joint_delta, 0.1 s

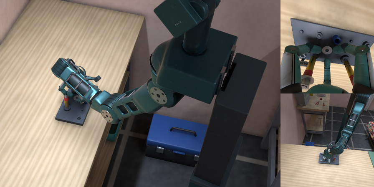R joints 13 31 73 -40 -97 -104, 526 -177 27, 0 0 -100, 12 99 0, 35, tips 0 -26 136, 22 13 136, -22 13 136. Torso joints 668. Base. Camera -150 828 1432, 24 -61 -75, -91 -42 5

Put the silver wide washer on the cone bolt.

R500493486503524512501t500500500i501500500m500500500 B500500500
